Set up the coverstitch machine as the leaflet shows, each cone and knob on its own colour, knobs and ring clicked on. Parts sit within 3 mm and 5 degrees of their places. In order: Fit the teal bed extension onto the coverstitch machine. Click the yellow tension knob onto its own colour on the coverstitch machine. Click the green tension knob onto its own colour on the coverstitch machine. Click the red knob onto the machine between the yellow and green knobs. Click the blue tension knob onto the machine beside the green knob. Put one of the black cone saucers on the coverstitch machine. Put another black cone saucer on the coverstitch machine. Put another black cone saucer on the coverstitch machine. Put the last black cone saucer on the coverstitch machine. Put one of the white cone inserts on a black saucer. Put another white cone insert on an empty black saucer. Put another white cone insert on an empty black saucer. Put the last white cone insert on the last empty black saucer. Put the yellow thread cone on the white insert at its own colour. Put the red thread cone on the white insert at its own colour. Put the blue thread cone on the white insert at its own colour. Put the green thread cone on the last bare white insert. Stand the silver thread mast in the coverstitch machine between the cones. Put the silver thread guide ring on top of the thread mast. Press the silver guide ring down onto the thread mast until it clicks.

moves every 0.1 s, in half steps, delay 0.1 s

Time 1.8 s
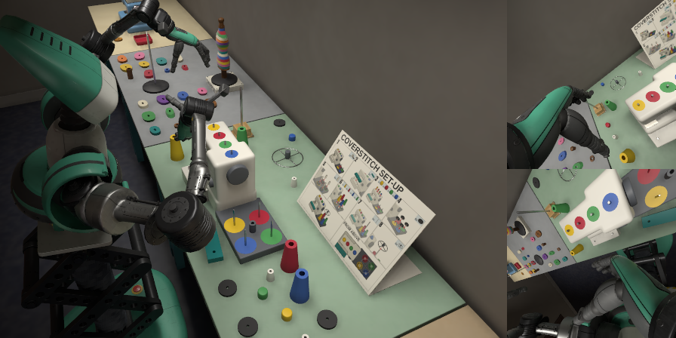C539 R448659512434510574525597509096t515488623i521606624m504606625r487607622l472604602e471645390 L452646566501600500408501462096t515512623i521394624m504394625r487393622l472396602e367642596

R568424534502572643500e493510481
R596438523500572649500e490510481 Le503500500
R622448514504572650500e488506480 Le503500500
R649454500511576645500e487506481
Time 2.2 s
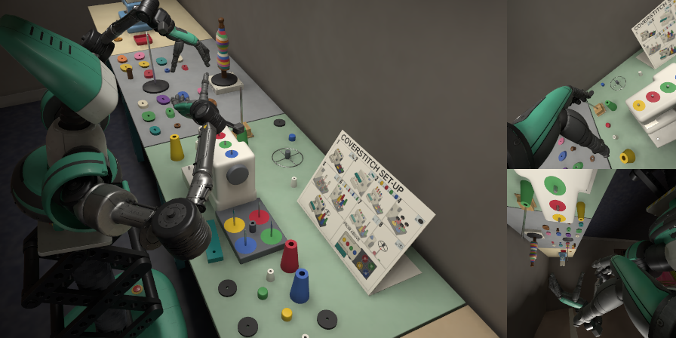C539 R466641520504469595431568525096t515488623i521606624m504606625r487607622l472604602e470646386 L452646566501600500408501462096t515512623i521394624m504394625r487393622l472396602e366642596

R669456483518578638500e487498481 Le500500500
R674472461521578630500
R668494440522578623500
R652506424523578613500
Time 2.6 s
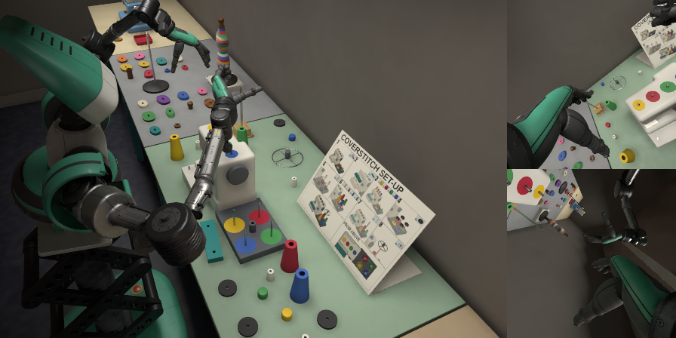C539 R502636515571498571430487570096t515488623i521606624m504606625r487607622l472604602e467646382 L452646566501600500408501462096t515512623i521394624m504394625r487393622l472396602e367642597

R630518414522576602500
R608528406521572593500
R582538402519568586500
R557546401514564583500e486488488
